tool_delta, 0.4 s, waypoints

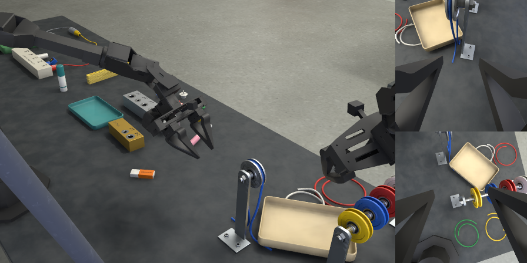R 224 382 511, -14 86 48, 88 -12 47, 66. L 11 519 754, 56 68 -48, -66 1 -75, 44. Camera 695, 0 53 85, 100 0 0

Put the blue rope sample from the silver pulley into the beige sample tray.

L533482568488509505500
